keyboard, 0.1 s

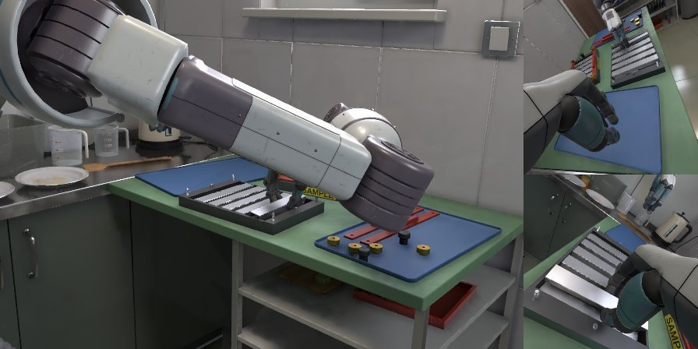R 64 436 1321, -11 99 7, -78 -13 61, 25, tips 21 35 153, 30 80 154, 6 81 154. L -305 312 1630, 0 100 0, -94 1 34, 7, tips 21 -45 153, 30 -72 154, 6 -72 154. Base. Camera 477, 1 27 96, 100 -2 0

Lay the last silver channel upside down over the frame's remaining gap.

R> thumb 1 -1 0 index 0 2 0 middle 0 2 0 L> x1
